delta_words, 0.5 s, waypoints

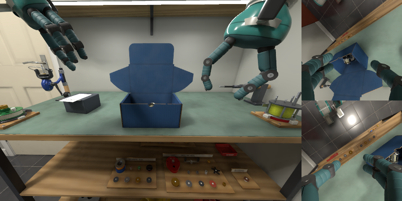R 167 51 224, -24 97 1, -83 -22 51, 44, tips 0 -31 145, 12 31 147, -12 30 146. L -200 -9 279, 44 89 12, -70 26 66, 75, tips 0 47 145, 12 -45 146, -12 -45 147. Base. Head 0 20. Camera 1011, 0 34 94, 100 0 0

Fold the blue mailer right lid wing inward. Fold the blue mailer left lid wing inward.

R right 10 up 26 away 89 tipaway 13 ccw 41 tipleft 1 close 9t500503500i500497500m500497500 L down 29 away 127 tipaway 18 cw 24 tipright 14 close 29t500486500i500515500m500515500 B500500500
